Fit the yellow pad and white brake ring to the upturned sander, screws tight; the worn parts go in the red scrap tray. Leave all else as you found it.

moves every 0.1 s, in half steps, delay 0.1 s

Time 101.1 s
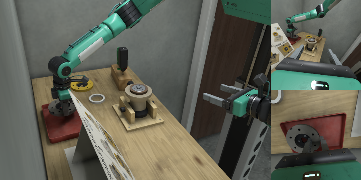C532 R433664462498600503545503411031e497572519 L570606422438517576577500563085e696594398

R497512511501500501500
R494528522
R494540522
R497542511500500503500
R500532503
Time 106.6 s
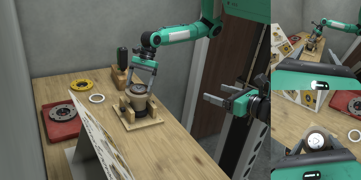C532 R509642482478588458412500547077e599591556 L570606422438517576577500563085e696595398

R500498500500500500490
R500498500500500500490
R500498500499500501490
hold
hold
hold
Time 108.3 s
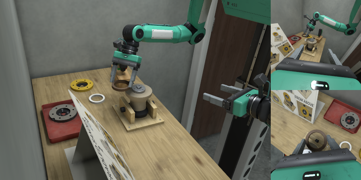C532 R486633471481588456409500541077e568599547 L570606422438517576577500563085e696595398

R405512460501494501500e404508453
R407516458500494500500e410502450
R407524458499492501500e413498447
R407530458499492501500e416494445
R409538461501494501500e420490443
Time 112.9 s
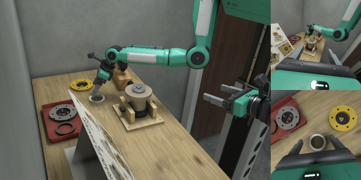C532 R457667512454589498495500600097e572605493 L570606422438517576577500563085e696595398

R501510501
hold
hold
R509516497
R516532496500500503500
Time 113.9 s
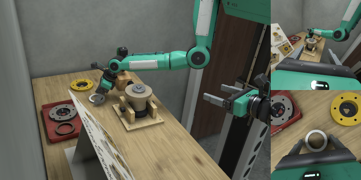C532 R459678511453588498496500600097e573605493 L570606422438517576577500563085e696595398

R501498501500500500460
R501498501500500500460
R501498501500500500460
R501498501500500500490
R501498501500500500490
R501498501500500500490
hold
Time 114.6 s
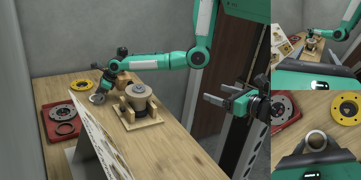C532 R459678511453588498496500600078e573605493 L570606422438517576577500563085e696595398

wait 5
R500500503
hold
hold
hold
R501476499
R500450494500498500500e507498496
R496426481500490500500e510498499
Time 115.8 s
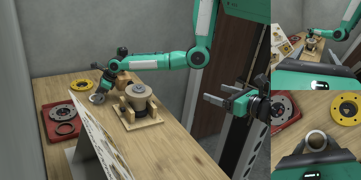C532 R459675511453588498496500600078e573605492 L570606422438517576577500563085e696595398

R497412467500480500500e508500500
R506404456500474500500e513500502
R516402452500468500500e518502511
R531406452499466499500e525504526
R543408455499466499500e530504535
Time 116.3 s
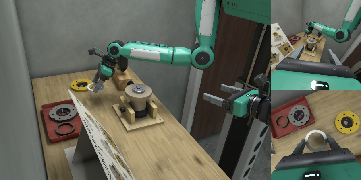C532 R460651501454588489475499597078e578605495 L570606422438517576577500563085e696595398

R558416457499466499500e538502541
R568422459499466501500e544498536
R581432460499466501500e552498553
R591444462499466499500e556494566
R599458465499466499500e566488559
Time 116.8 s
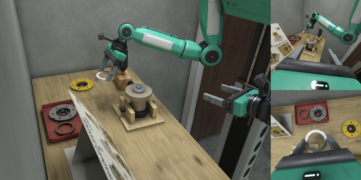C532 R477631490459588476448499585078e591605507 L570606422438517576577500563085e696595398

R603472470499466499500e570482566
R607492474499466499500e576476579
R605510478499468499500e579468574
R590526485499476499500e565466573
R564536490499486499500e549472561
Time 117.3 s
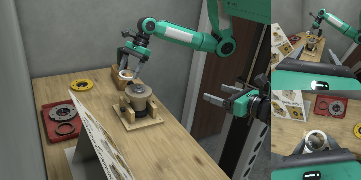C532 R503628483468588466426499567078e610598524 L570606422438517576577500563085e695595398

R535544497e530482535
R514542501
R503526500
hold
R501500501
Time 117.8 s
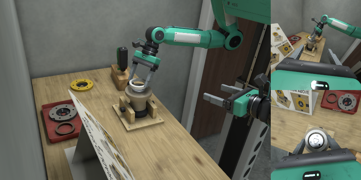C532 R509636482470588464423500564078e614595528 L570606422438517576577500563085e696595398

hold
hold
hold
R501500501
R504504502
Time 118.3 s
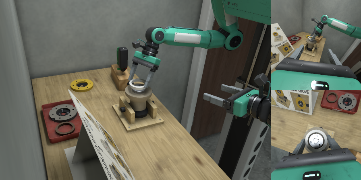C532 R509636482470588464423500564078e614595528 L570606422438517576577500563085e696595398

R506506500
R504508502
R501510501
R501510501
R500508500
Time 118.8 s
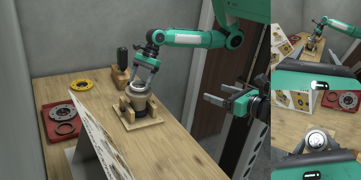C532 R510639482470588464423500564078e615595528 L570606422438517576577500563085e696595398

R501508501
R500510503
R500510503
R500510500
R500510500
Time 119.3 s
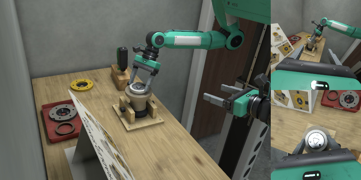C532 R510642482470588464423500564078e615595528 L570606422438517576577500563085e696595398

R501508501
R501508501
R501506501
R501498501
hold
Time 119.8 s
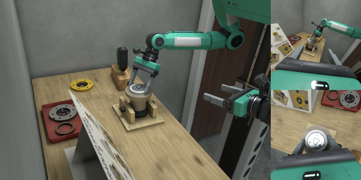C532 R510643482470588464423499564078e616595527 L570606422438517576577500563085e696595398

hold
hold
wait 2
R501500501499500501515
hold
hold
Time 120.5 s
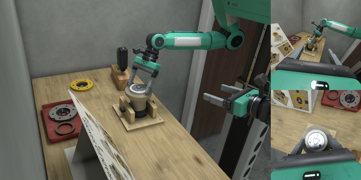C532 R510643482469588464423500564093e616595528 L570606422438517576577500563085e696595398

hold
R500496503
R499480501
R496460504
R474448516500506500500
R448448532500512500460
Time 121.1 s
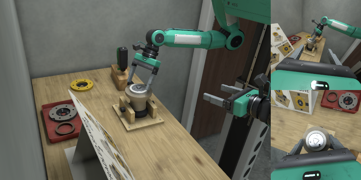C532 R508636483469588464424499565093e614596527 L570606422438517576577500563085e696595398

R422464548500520500460e435528501
R406480557500528500460e427528495
R400498563500534500475e426526485
R400510563500536500500e428524461
R402522562500536500500e430524439
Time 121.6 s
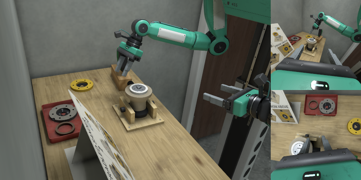C532 R485632497461588473442500582042e596603524 L570606422438517576577500563085e696595398

R403530560500536500500e430520442
R406536560501536501500e427516434
R407540562501536501500e424510436
R409544560501536501500e419506428
R409546560501536501500e412500426
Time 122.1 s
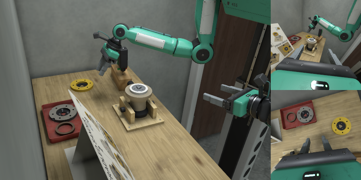C532 R460642513455588485471501596042e576606508 L570606422438517576577500563085e696595398

R412550558501536501500e408492427
R413552559503536503500e401484429
R416554559503534503500e394476430
R420556555501534501500e392470445
R432558547503526500500e403470470
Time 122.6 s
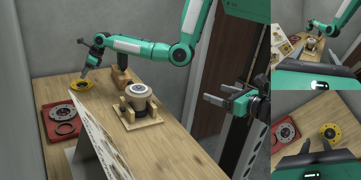C532 R438656527452588499501502600042e549602491 L570606422438517576577500563085e696595398

R446558536503518500500e425478499
R469554523e456488514
R490548512
R503530503
hold
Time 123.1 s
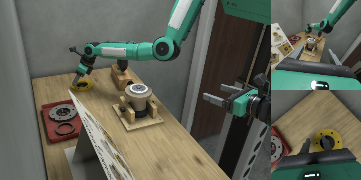C532 R430669532452588504509501600042e538599493 L570606422438517576577500563085e696594398

hold
hold
R509488497500494500500
R520478495500488500500
R528478495500482500500
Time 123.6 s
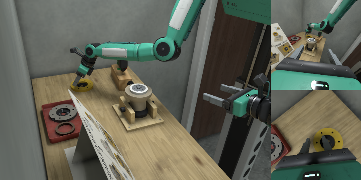C532 R431667531452588502505500600042e541599493 L570606422438517576577500563085e696594398

R528486495500480500500
R519506496
R509524497
R503520500500498500500
R501506501
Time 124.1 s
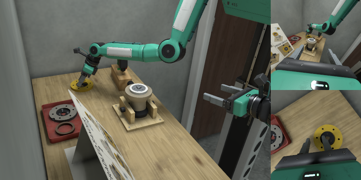C532 R435669530452588498496500600042e544601495 L570606422438517576577500563085e696594398

R501498501500500500500
hold
R501500501
R501516501
R501532501
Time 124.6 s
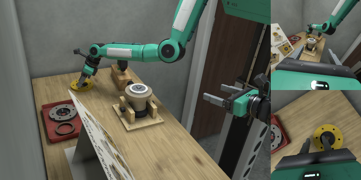C532 R435671530452588498496500600042e544601495 L570606422438517576577500563085e696594398

R501538501
R501530504
R503516503
hold
hold
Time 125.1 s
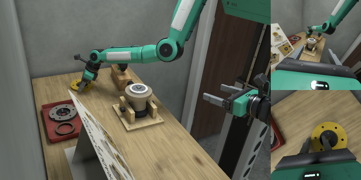C532 R435677531452588498496500600042e543601497 L570606422438517576577500563085e696594398

R501496499501500499460
R501498499501500499460
R500498500500500500461
hold
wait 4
Re507504513
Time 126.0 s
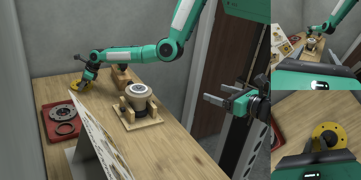C532 R435677531453588498496500600027e542601497 L570606422438517576577500563085e696594398

Re513508526
Re516508535
R503494500
R506474497
R513448491500498500500
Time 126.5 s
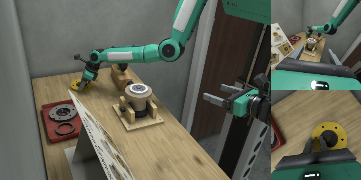C532 R435676531453588498496500600027e546602501 L570606422438517576577500563085e696595398

R532426478500494500500
R549418465500490500500
R562418456500486500500
R568422453500482500500e573506476
R571426450499482501500e574504480
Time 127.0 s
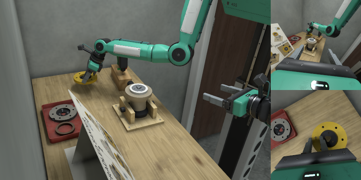C532 R446658523453588495488500599027e560604493 L570606422438517576577500563085e696594398

R574430447500480500500e571502480
R576434446500480500500e579504503
R577436445500480500500e586506543
R583442445499482499500e591506574
R584446444497480500500e586500578
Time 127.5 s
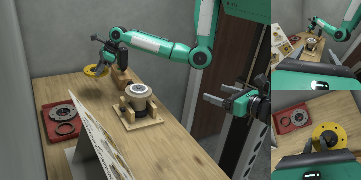C532 R465640509454588488472499596027e582605498 L570606422438517576577500563085e696595398

R587450441497480500500e582494574
R588454439499480499500e576488564
R590462438499480499500e571484562
R591468437499480499500e570480569
R594476437499480499500e567474569
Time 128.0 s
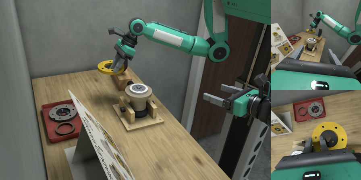C532 R487628494457588480456499590027e602602515 L570606422438517576577500563085e695595398

R596484438499480499500e566472567
R596498438497480500500e563468562
R591512440499482501500e557468556
R581526446500486500500e549468547
R565538458499492499500e536474535
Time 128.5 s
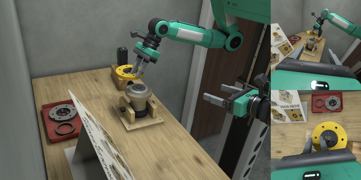C532 R508626479460588474444499583027e615595527 L570606422438517576577500563085e695595398

R540544476499496499500e516484532
R519538491e505492523
R504522499e501496510
Re501498501
hold
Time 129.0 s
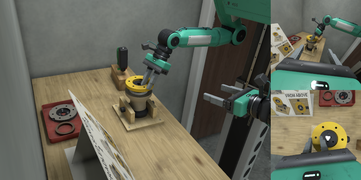C532 R517635473462588472440500580027e619591533 L570606422438517576577500563085e696595398

hold
hold
R499502501e506500489
R496506501500498503500e509500483
R497510500
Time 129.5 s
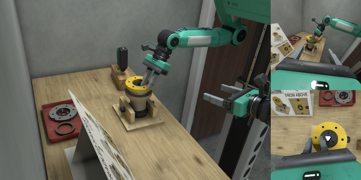C532 R517636473462588472440500580027e620591532 L570606422438517576577500563085e696595398

R499510501
R501510501
R501510501
R501498501
hold
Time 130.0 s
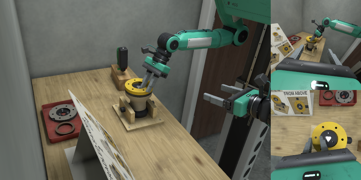C532 R517638473461588472440499580027e621591531 L570606422438517576577500563085e696595398

hold
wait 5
R501500501
R501502501
R503504503
hold
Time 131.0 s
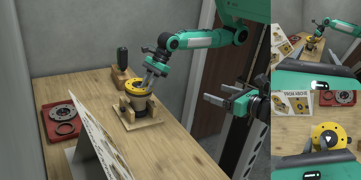C532 R517638473461588472440499580027e621591531 L570606422438517576577500563085e696595398

R501502504
hold
R503502503
hold
hold
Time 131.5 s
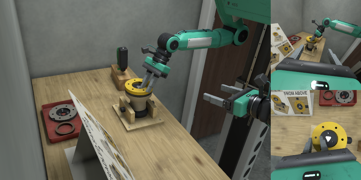C532 R517639473461587471439499580027e621591531 L570606422438517576577500563085e696595398

R501498501500500500512
hold
hold
hold
R499496501
R497478503499500499500
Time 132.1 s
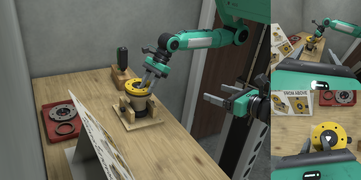C532 R517639473461587472439499580039e621591531 L570606422438517576577500563085e696595398

R490458504500498497475
R462452503502490496500e456528476
R429456503506480495500e417548457
R405474504509468492500e375558460
R392492505512456489500e348556466
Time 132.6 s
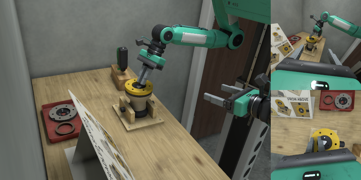C532 R507629474467589470432499573014e605600525 L571606422438517576577500563085e696595398

R389510507515452489500e335542487
R392520507516452491500e334522512
R395530510516452491500e339504532
R398536510516452493500e343488540
R399542512517452495500e353480533
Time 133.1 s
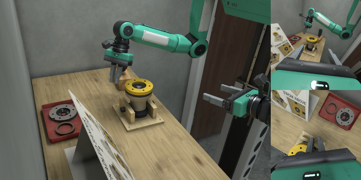C532 R479634475489595472407500538014e563604528 L570606422438517576577500563085e696594398

R399546512517454495500e365474516
R399550509517454498500
R401552511517452501500
R403554511518452502500
R403556511517454503500
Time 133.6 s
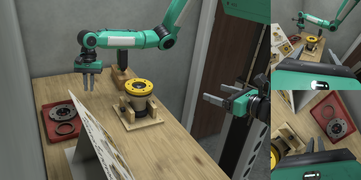C532 R452647477502599485400501495014e530596529 L570606422438517576577500563085e696595398

R402558509515454505500
R405560509517454506500
R418560508514464506500
R435558506508478506500
R465554503504490504500
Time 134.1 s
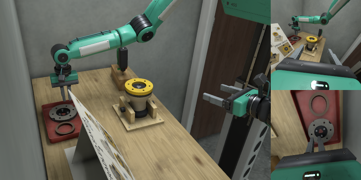C532 R428663480503600499409502460014e508583515 L570606422438517576577500563085e696595398

R489546500501496504500
R503528497
hold
hold
hold
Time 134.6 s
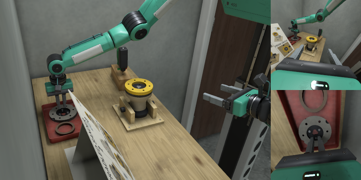C532 R425671480501600500410501457014e506581510 L570606422438517576577500563085e696595398

hold
hold
hold
R503498497
hold
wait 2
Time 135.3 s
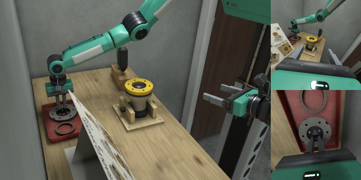C532 R425671479501600500410501457014e506581510 L570606422438517576577500563085e696595398

R503506500
R503516500501498501500
R503518500
R501512501
R503506503
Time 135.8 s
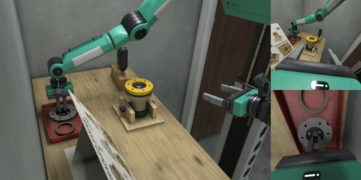C532 R425675479500600500410500456014e505580507 L570606422438517576577500563085e696595398

hold
hold
R503496500
R503496500500500500486
hold
hold
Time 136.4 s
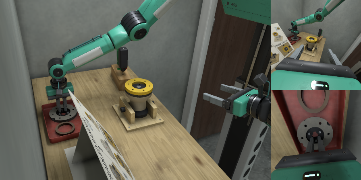C532 R425675479500600500410500456009e505580507 L570606422438517576577500563085e696595398

hold
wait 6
R504480502
R508460500
R527442502499504501500
R551432502499508501500
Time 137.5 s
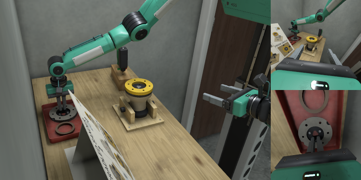C532 R426670479500600500410500456008e509584514 L570606422438517576577500563085e696595398

R575428504499512499500e561538574
R588426503499516499500e563532570
R592428505499520499500
R596432503500520497500
R596434503500520497500
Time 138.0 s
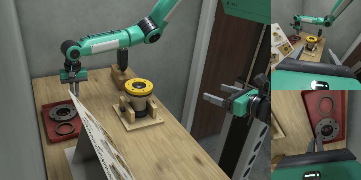C532 R445651481499600500405499469008e526593531 L570606422438517576577500563085e696594398

R597436505500520497500
R599438506499520499500
R602440506499520499500
R603444505501520499500
R604450507501520499500
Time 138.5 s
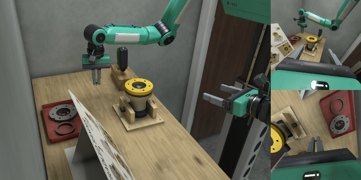C532 R470635483499600499401499486008e544598539 L570606422438517576577500563085e696594398

R607458507499522499500e573514517
R610466507499522499500e579510517
R612478508501520499500
R612494508500518497500
R596518506499514499500
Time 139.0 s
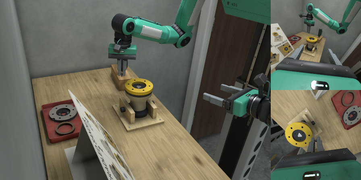C532 R497627484499600500400499504008e567601543 L570606422438517576577500563085e696595398

R576534506500510500500
R544544503
R520542501500502500500e525496509
R506528500e507498507
hold
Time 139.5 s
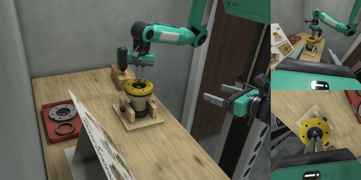C532 R511636485500600500401500511008e579600546 L570606422438517576577500563085e696595398

hold
hold
hold
R503500506
R503502509
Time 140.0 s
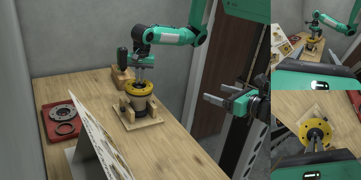C532 R511636485500600500401500511008e579600546 L570606422438517576577500563085e696595398

R503506506
R503508503
R501508501
R501508501
R501508501
